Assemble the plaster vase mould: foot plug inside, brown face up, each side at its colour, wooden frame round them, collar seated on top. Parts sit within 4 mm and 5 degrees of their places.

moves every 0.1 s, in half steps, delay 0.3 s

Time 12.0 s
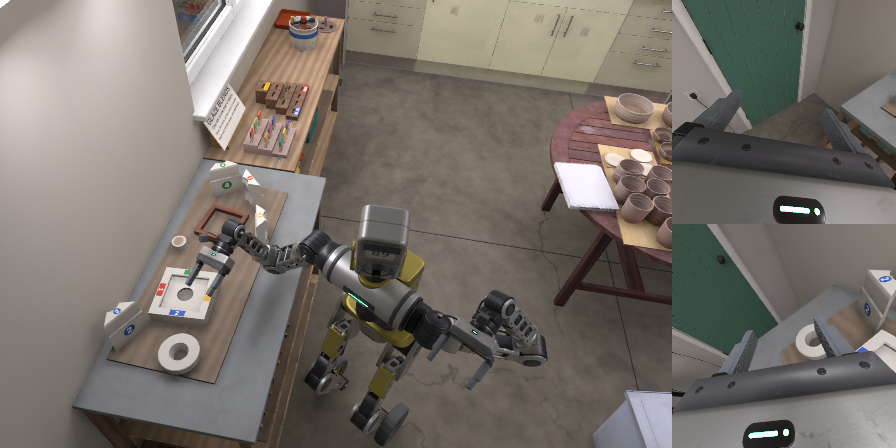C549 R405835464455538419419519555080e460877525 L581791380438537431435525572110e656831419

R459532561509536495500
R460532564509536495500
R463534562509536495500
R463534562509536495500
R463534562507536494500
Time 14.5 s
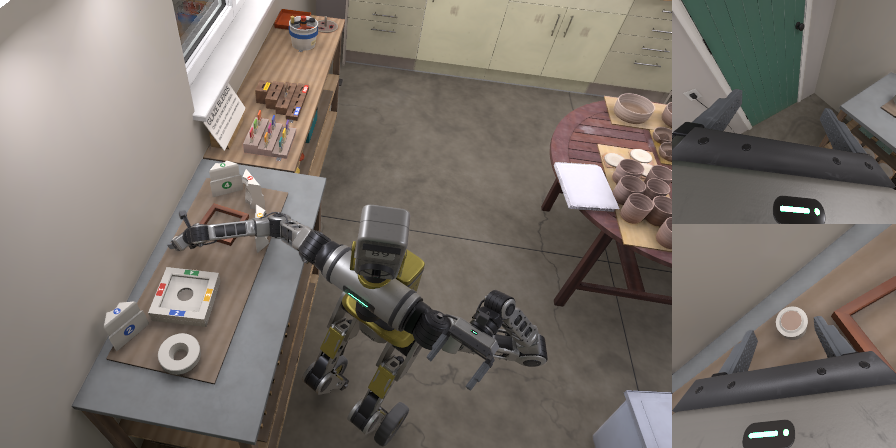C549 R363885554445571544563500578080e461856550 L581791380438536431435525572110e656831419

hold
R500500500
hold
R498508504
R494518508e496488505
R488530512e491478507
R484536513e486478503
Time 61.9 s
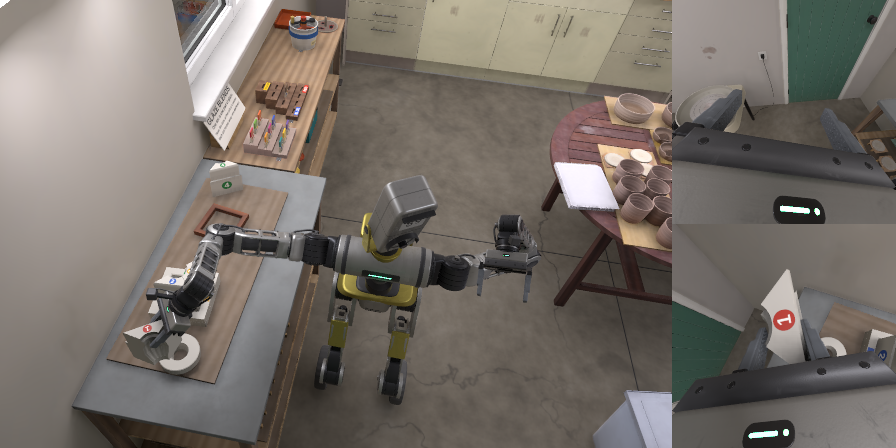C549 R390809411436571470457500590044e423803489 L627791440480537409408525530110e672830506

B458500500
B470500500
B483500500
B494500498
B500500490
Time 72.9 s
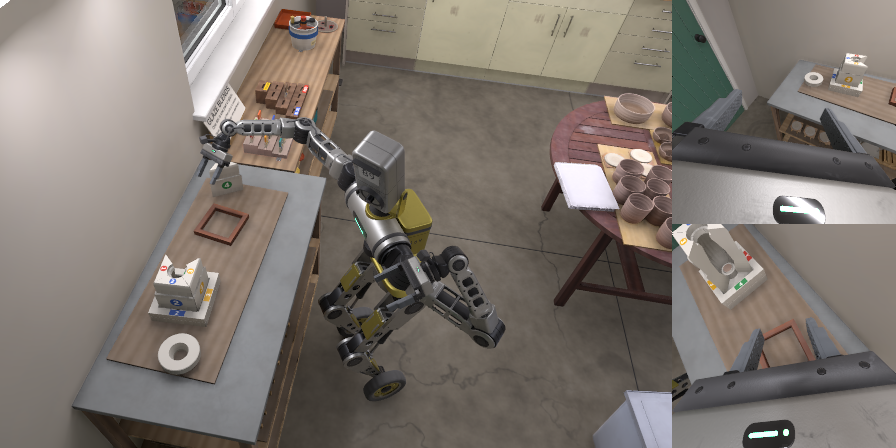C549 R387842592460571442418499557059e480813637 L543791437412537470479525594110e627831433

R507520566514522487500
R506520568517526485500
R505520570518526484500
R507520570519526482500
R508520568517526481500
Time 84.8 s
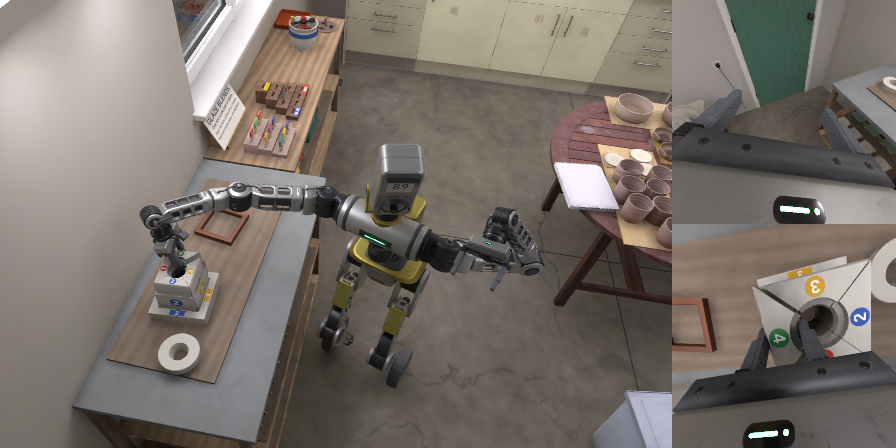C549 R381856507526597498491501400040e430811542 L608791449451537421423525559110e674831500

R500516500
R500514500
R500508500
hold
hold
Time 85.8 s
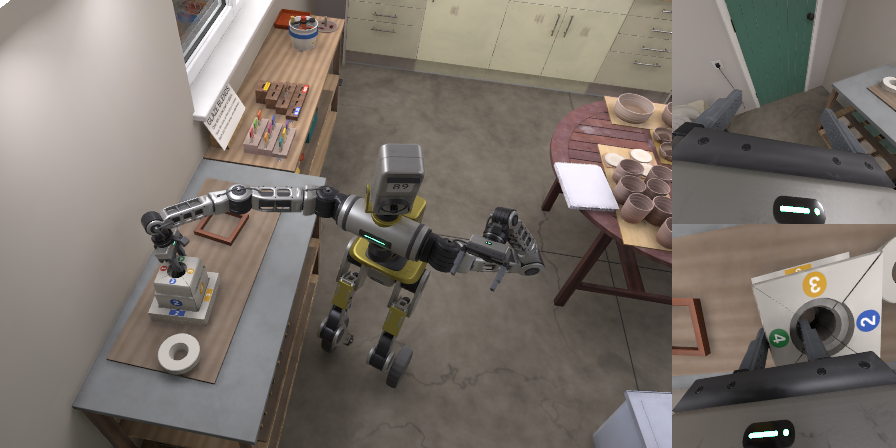C549 R381861506526597498491500400055e430814542 L608791449451537421423525559110e674831500

R501488503
R502474501
R506452500
R512434503
R517428507e504464517
R517430507
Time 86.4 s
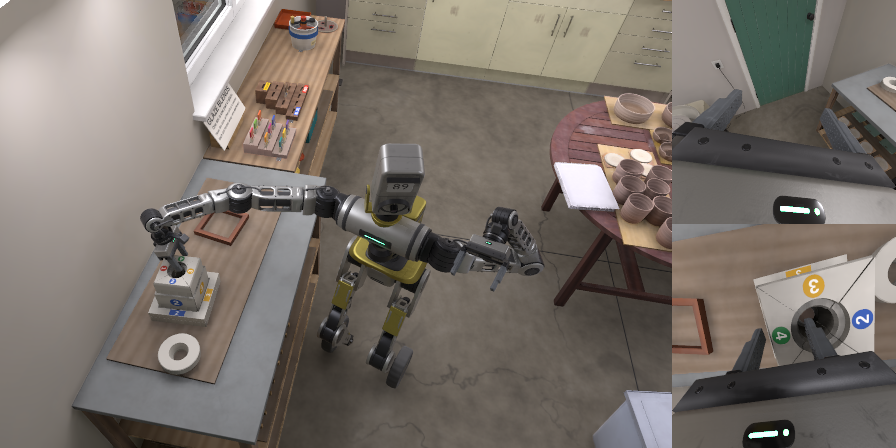C549 R381857506526597498491500400055e430812542 L608791449451536421423525559110e674831500

R515448506
R510468502
R504486502
hold
hold
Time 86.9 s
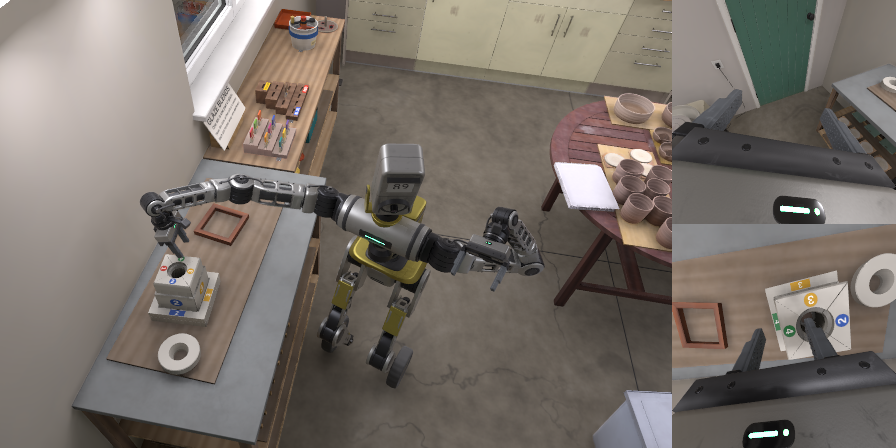C549 R385840507526597498491500400055e431805545 L608791449451537421423525559110e674831500

R500500500
B500500495
B500500487
B500500477
R499500502 B500500469
L498500499 B500500460
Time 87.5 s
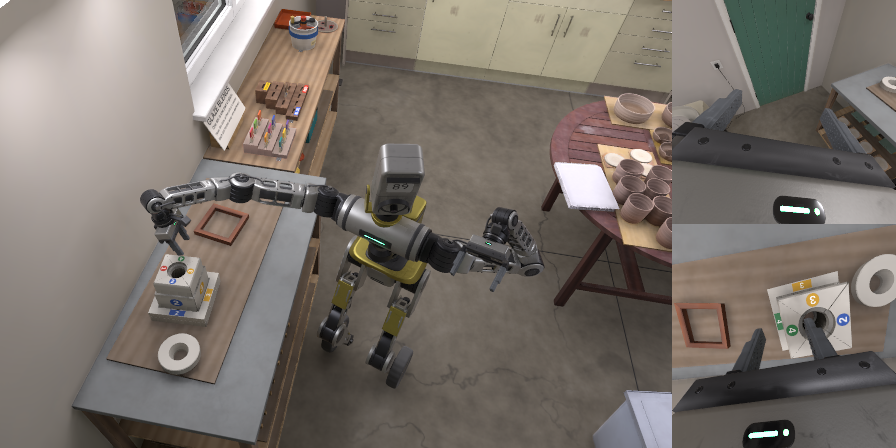C549 R385839509526597498490500401055e431804546 L607791448450537421424525560110e674831500

R501500503 B500500453
B500500446
B500500439
B500500433
R499500502 B500500429
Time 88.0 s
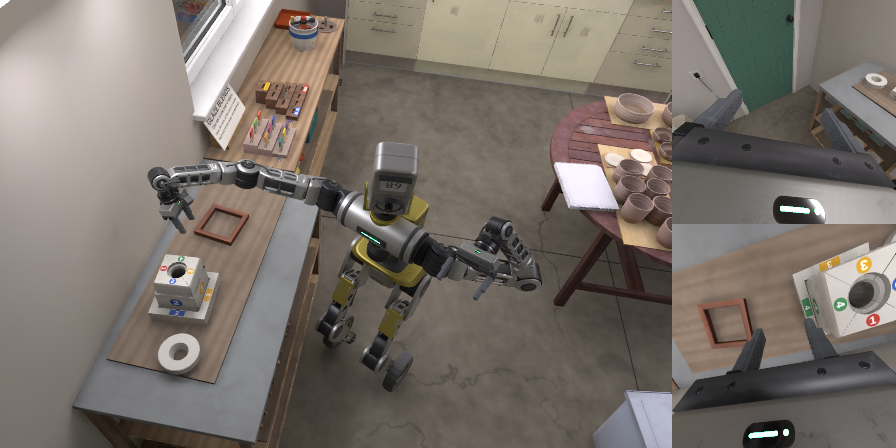C549 R384839535525597494475500403055e434804563 L594791442439537429433525570110e669830485

B500500425
R500500500500502500500 B500500422
R500500500 B500500421
B500500421
L500500500 B500500422
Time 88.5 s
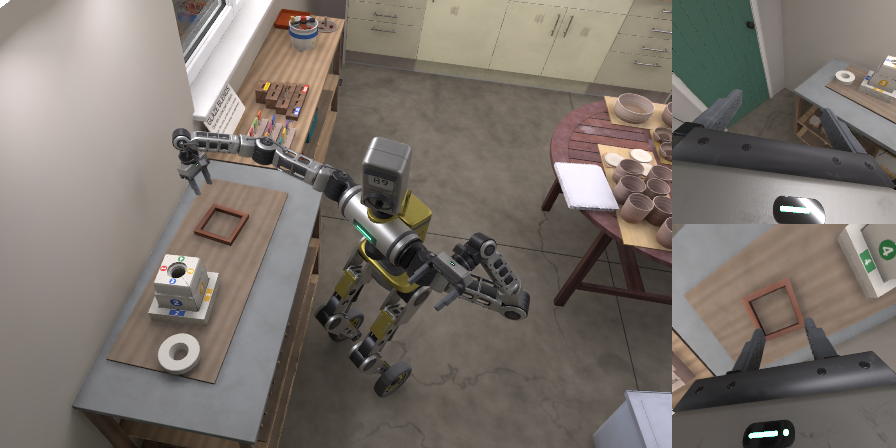C549 R391839582523597487450500413055e446804595 L568791436423537448455525586110e653830457

B500500423
B500500426
B500500430
B500500434
B500500440
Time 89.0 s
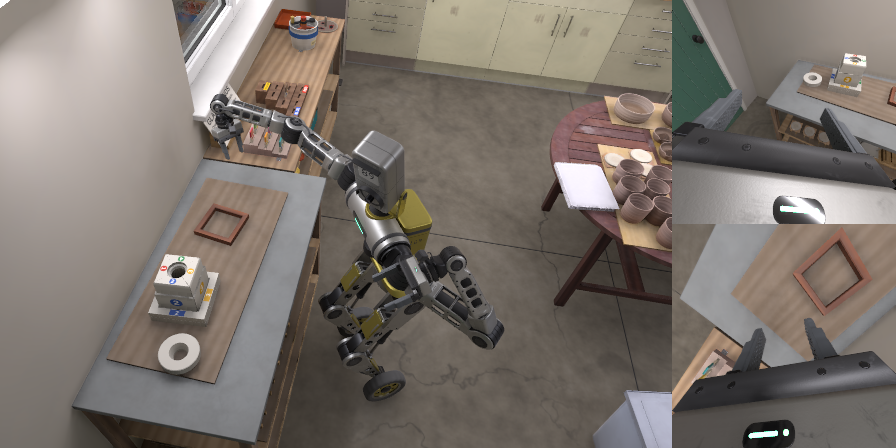C549 R414839630517597481426500433055e470804626 L539791437411537474482525595110e626830432

B500500447
R499500497 B500500454
B500500461
B500500470
R498500499500498500500 B500500479
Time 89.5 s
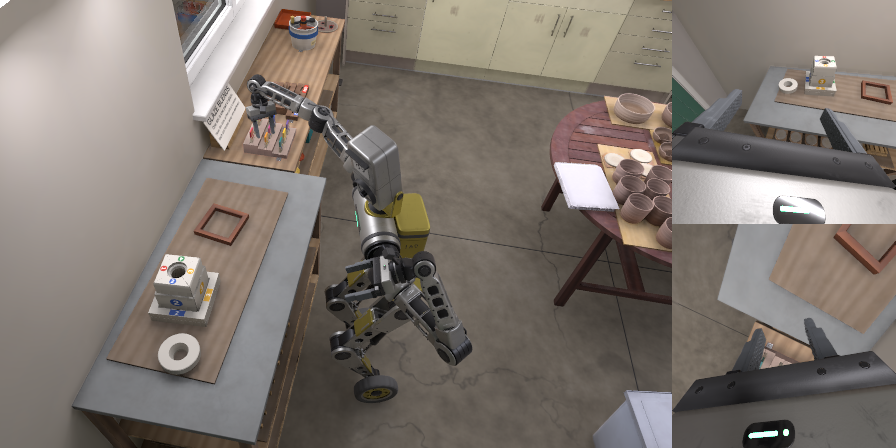C549 R441839661513597477412500452055e496804644 L517791444407537495505525597110e599830419

L503500499 B500500489
R499500497
hold
R500500500
hold
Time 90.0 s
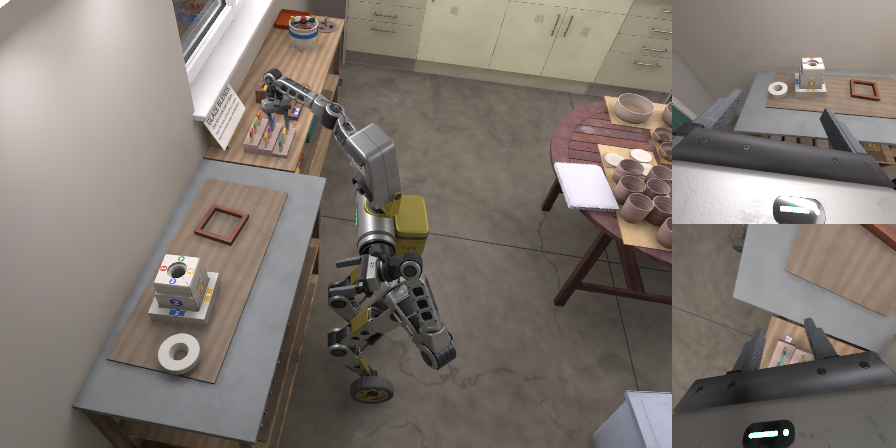C549 R452839670511597476409500459055e507804650 L510791448407537503513525596110e588830415

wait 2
R500508500e500508500 L500508500e500508500
R500524500e500524500 L500524500e500524500
R500538500e500538500 L500538500e500538500
R500546500e502544501 L500546500e502546501
R500546500e502544501 L500546500e500546500
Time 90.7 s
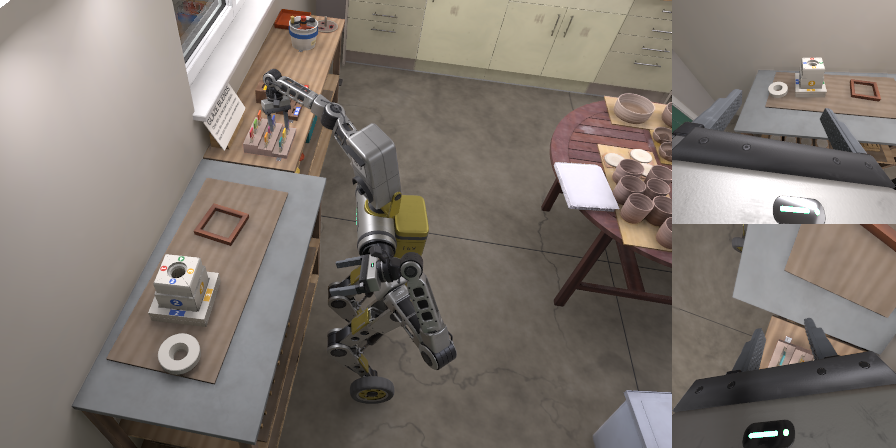C549 R452840670511597477409500459055e507805650 L511792448407537503513525596110e588831416

R500536500e498540499 L500538500e499538497
R500522500e498528499 L500524500e499522497
hold
L500500500
hold
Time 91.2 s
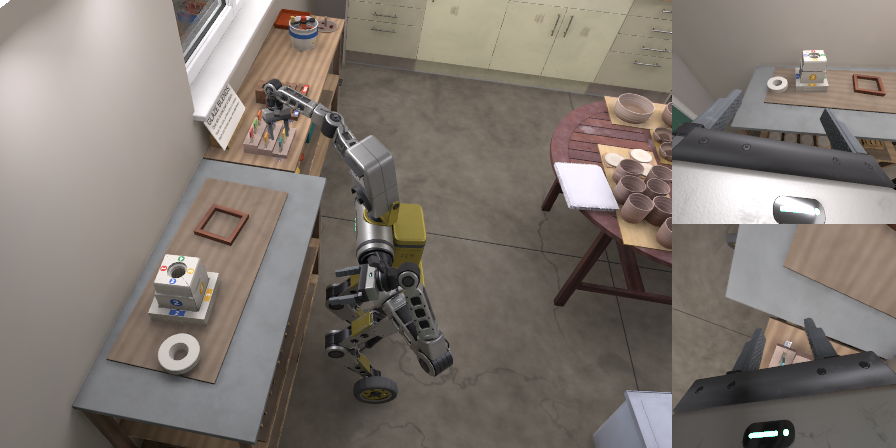C549 R452851670511597476409500459055e507816650 L511803448407536503513525596110e588843416

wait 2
L500500500
L497496501502502501500
L493490501504504502500
L488484502506508502500e480494485
L484478502506510502500e470488479
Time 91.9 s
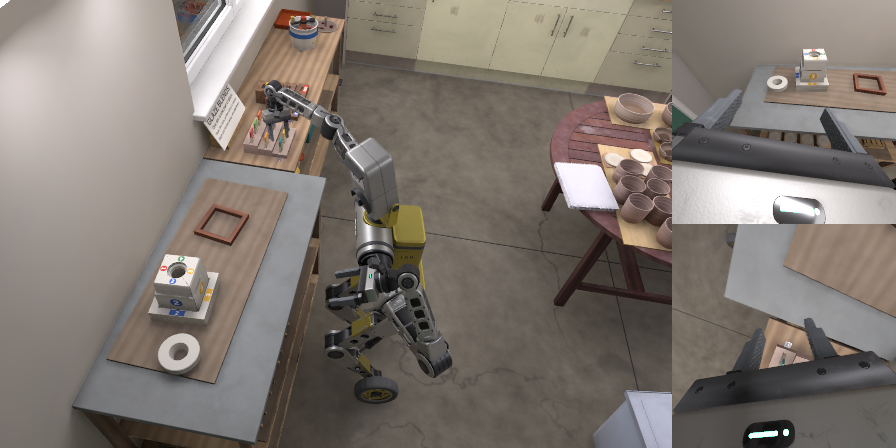C549 R452852670511597477409500459055e507817650 L511804448407537503513525596110e588844416

L478474501507512503500e466488477
L473470502511514505500e463484480
L471466503514516504500e455484477
L464464504514518502500e452482475
L455460505514518502500e441474475
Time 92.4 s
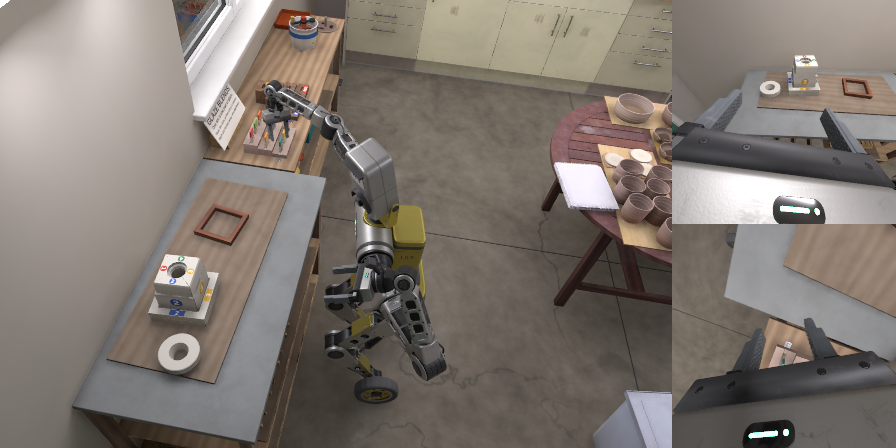C549 R452852670511597477409500459055e507818650 L507799449407534512520521596110e582841411

L447460508515518500500e435474475
L439460511518520499500e431474479
L432460513519520497500e423472483
L423464518519518495500e417470487
L412468524520518493500
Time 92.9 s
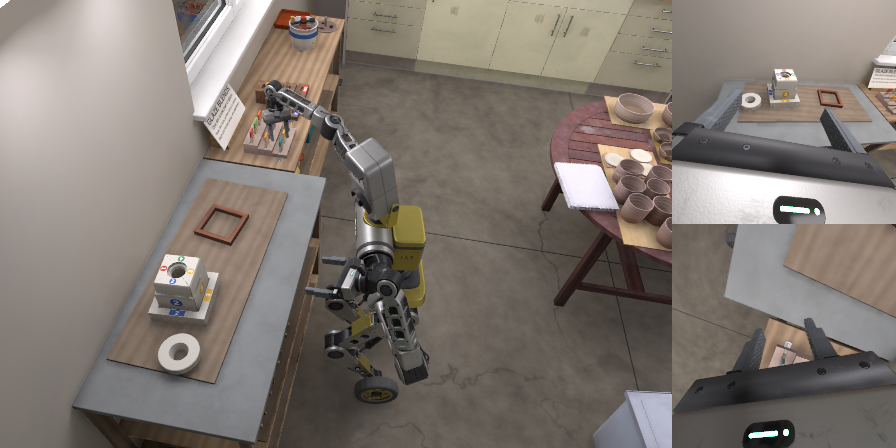C549 R452852670511597477409500459055e507818650 L495789450410530533536508593110e567835405

L403474531519518491500
L396480536517516490500e406468508
L391488547514514487500e407468515
L389496557513512484500
L385508567511510483500
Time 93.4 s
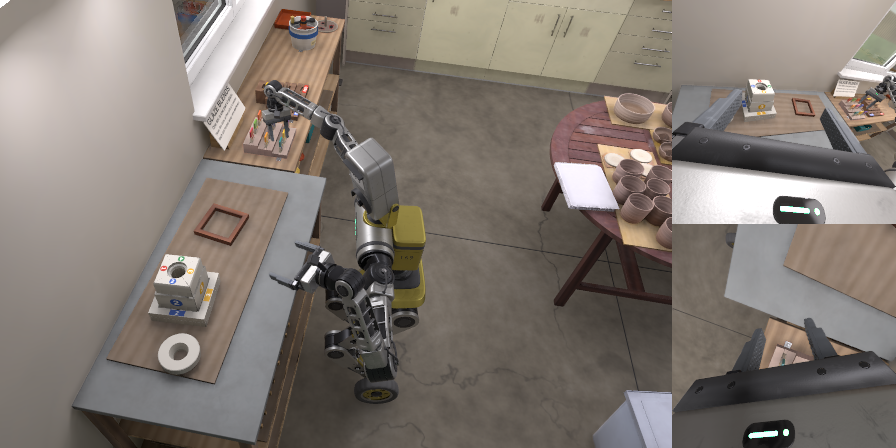C549 R452852670511597477409500459055e507818650 L473779456421528554553488584110e542827402

L384520575510508482500e408474539
L386528585507506483500e411474547
L390536591503506482500e411474558
L396548597501504483500e417480563
L405556603498502484500e424484568
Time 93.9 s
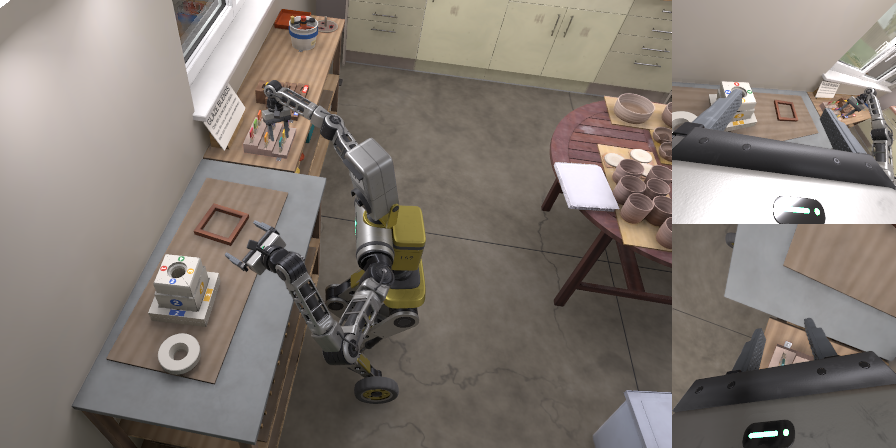C549 R452852670511597477409500459055e507818650 L441780473433533566559469575110e515818410

L415562605495500485500e428486574
L423566605493500486500e438490576
L433568602491500490500e446490577
L444566598490498492500
L453566595488498493500
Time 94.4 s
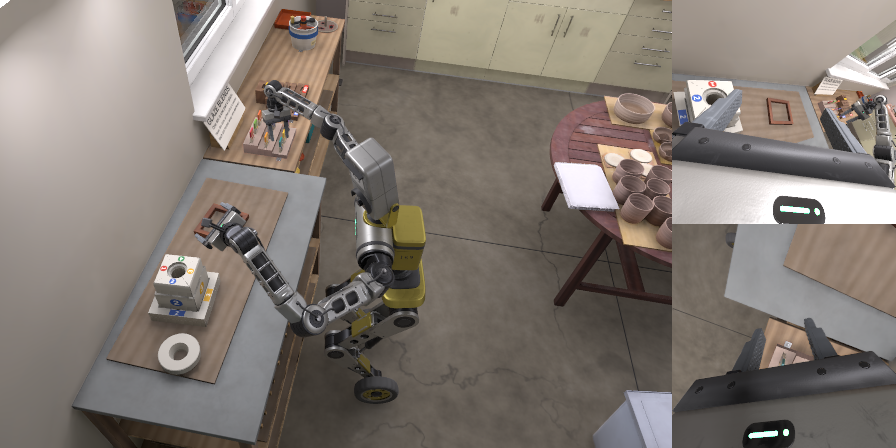C549 R452852670511597477409500459055e507817650 L414794501442544568556460573110e492813429

L460566590486498496500
L468562582487498499500e472498573
L475556574487500499500e480496568
L482548568489500500500e484498565
L486546564488500502500e488502560
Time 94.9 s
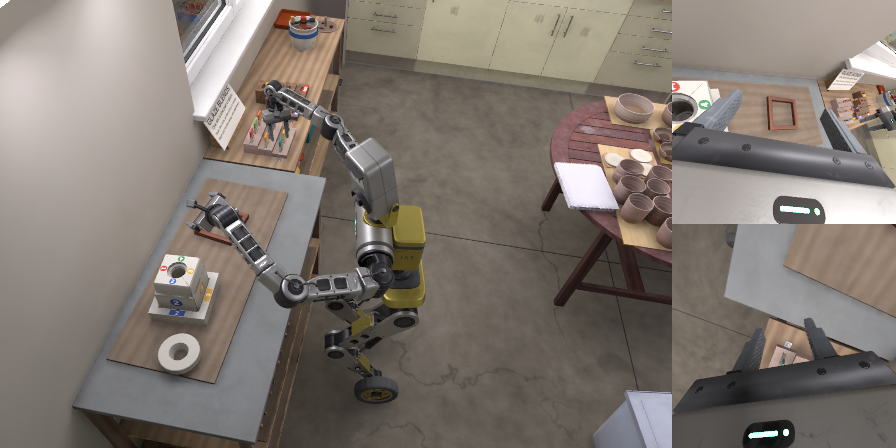C549 R452852670511597477409500459055e507818650 L399813529445556562552464578110e479811452

L490540554490500502500
L493532547490498502500
L494528539492498503500
L496520531494500504500
L497516523495500502500
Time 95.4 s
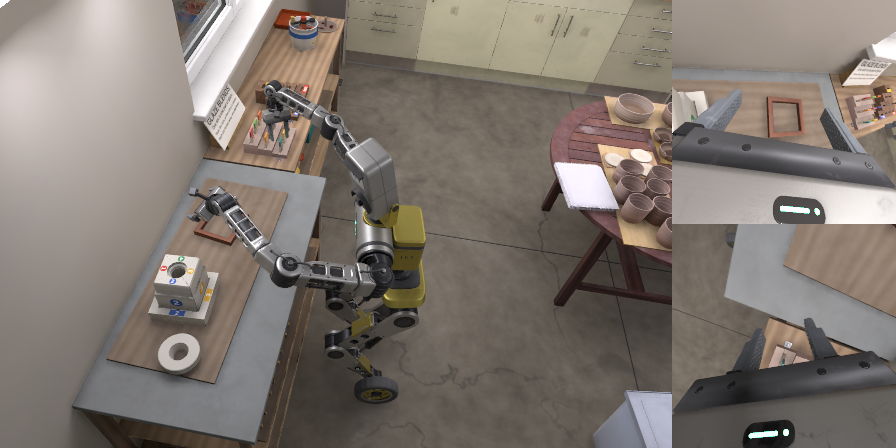C549 R452852670511597477409500459055e507818650 L394827547445562556552473581110e475812469

L498510514
L501506509
hold
hold
R499502497500500500460 L500502500500502500460
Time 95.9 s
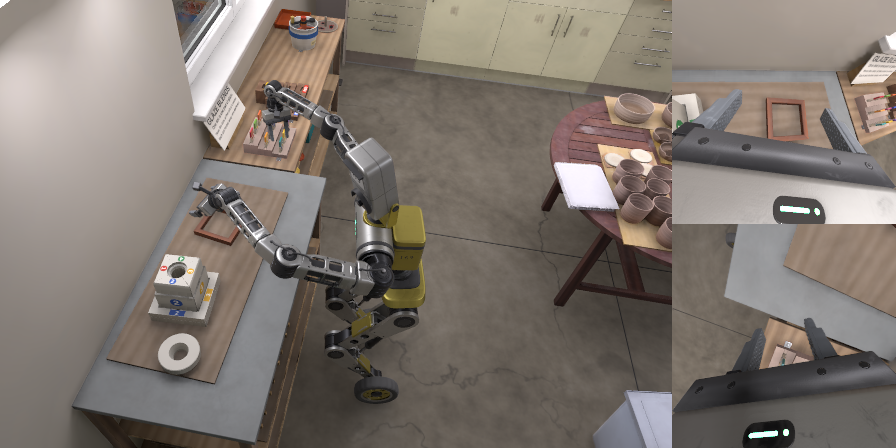C549 R452852670511597477409500459055e507818650 L393832555444564552552479583110e474812478

R494506489500500500460 L499512502500502500460
R487512479500502500460 L497528503500500500460
R477520467497512497500 L495552507500500500460
R473526456495522496500 L492574508500500500460
R473524456493530495500 L492592510500500500463
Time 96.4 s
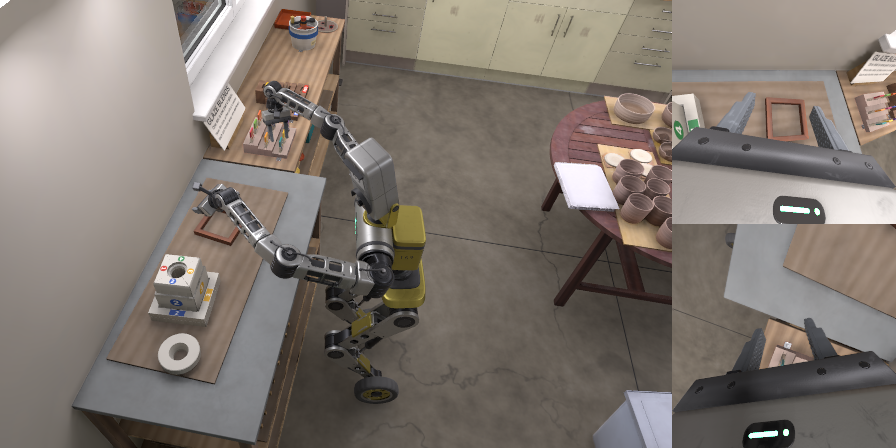C549 R451853669511597477409500459055e507818650 L393833556444564552553479582070e474813478

R479520463492534494460 L491600511
R478518465491536496484 L491604511
R477518467491536496500 L489604511
R479518467489536495500 L489602511
R479516467489536495500 L489602511
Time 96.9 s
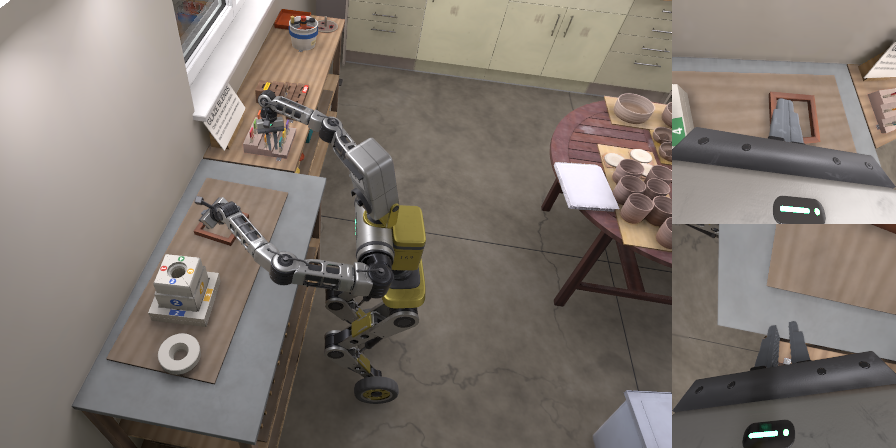C549 R445859659509595470402503479010e506821650 L391854558444564552553479582000e472823478

R478516469490536498500 L494594510
R476518468490536498500 L494580508497500501500
R476518468490536498500 L496558505
R476518468489534500500 L498536504500500500500
R476516468489536500500e518502510 L499516502
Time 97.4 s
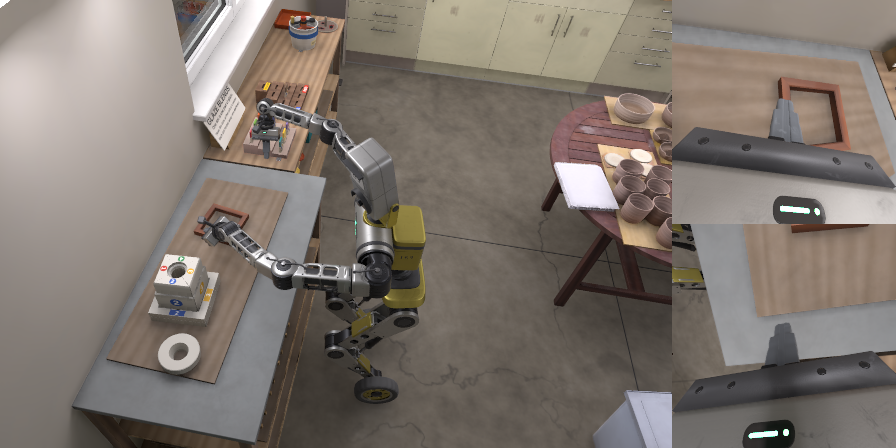C549 R438864649500591460401506513000e507824651 L388883561444564552553479582000e472839484

R476516468489536500500e518502510
R476516468490536502500
R476518470490536502500
R476518470490536504500
R476518470490536504500
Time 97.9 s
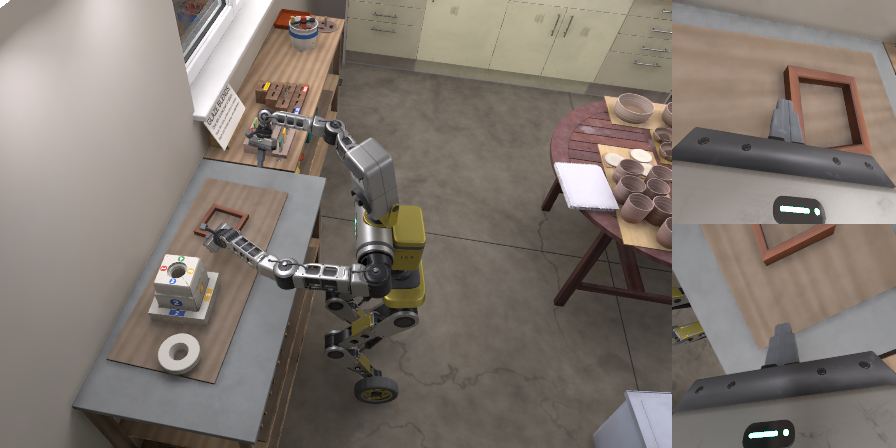C549 R431868641486587453411510545000e510827653 L388892562444564552553480582000e474844488

R475516472490534504500
R475518472490534504500
R475518472491536505500
R475518472491536505500
R475516472492536508500
